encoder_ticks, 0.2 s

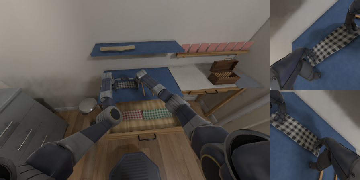R joints 5 60 -55 39 30 -56 29, 693 -80 819, -8 1 -100, 100 4 -8, 50, tips 15 14 124, 24 80 125, 6 78 125, -10 41 65, -21 39 60. L joints -24 58 49 40 -35 -55 -8, 697 113 819, -8 -1 -100, -100 3 8, 50, tips 15 -14 124, 23 -80 126, 6 -79 125, -10 -40 66, -21 -39 60. Torso joints 584. Base. Head -6 49. Camera 111 -8 1442, 66 -7 -75, -10 -100 0
2100,2730,1427,2492,2392,1410,2383,50,15,14,124,24,80,125,6,78,125,-10,41,65,-21,39,60,1775,2709,2603,2502,1653,1422,1954,50,15,-14,124,23,-80,126,6,-79,125,-10,-40,66,-21,-39,60,584,0,0,2048,1983,2602

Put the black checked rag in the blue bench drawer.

2105,2725,1426,2502,2389,1405,2386,52,15,14,124,24,80,125,6,82,126,-10,41,66,-21,39,60,1769,2704,2604,2513,1656,1417,1951,52,15,-14,124,24,-80,126,6,-81,126,-10,-40,66,-21,-39,60,583,0,0,2048,1982,2602
